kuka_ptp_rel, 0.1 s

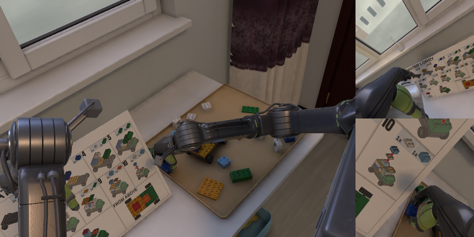R joints 46 22 -55 91 16 -85 62, 564 -111 25, 0 0 -100, 98 -22 0, 25, tips 14 25 124, 24 65 126, 6 66 125, -10 40 63, -21 39 57. L joints 95 48 -59 97 70 -98 42, 532 249 366, 0 0 -100, -100 0 0, 96, tips 15 12 123, 21 -106 124, 4 -106 125, -13 -107 122, -28 -104 102. Torso joints 372. Base. Camera 116 385 835, 45 -59 -67, -84 -53 -9

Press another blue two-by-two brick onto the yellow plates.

R: PTP_REL {A1 0.14, A2 0.01, A3 0.10, A4 0.18, A5 0.12, A6 -0.28, A7 -0.07}
R: GRIP(10.3)
R: SET_ring({ring_x 0.0, ring_y -0.1, ring_z -1.2})
R: SET_little({little_x -0.3, little_y 0.1, little_z -1.5})
